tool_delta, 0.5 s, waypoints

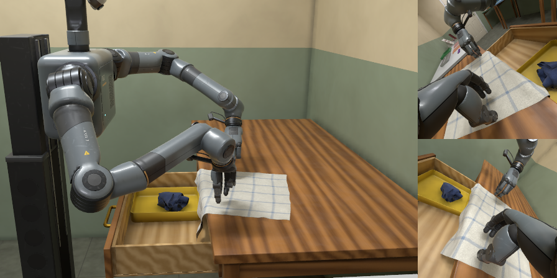R 40 529 1175, 0 100 1, 25 -1 97, 40, tips 17 18 124, 26 75 125, 6 75 125, -13 40 67. L 80 528 1463, 0 100 -2, 1 2 100, 41, tips 17 -18 124, 26 -75 125, 6 -75 125, -13 -40 67. Base. Camera 1376, 0 29 96, 100 -1 0

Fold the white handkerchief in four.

R493504502500499496501t500500500i500500500m500500500r500500500 L486494502501500510501t500500500i500499500m500499500r500500500 B500500500
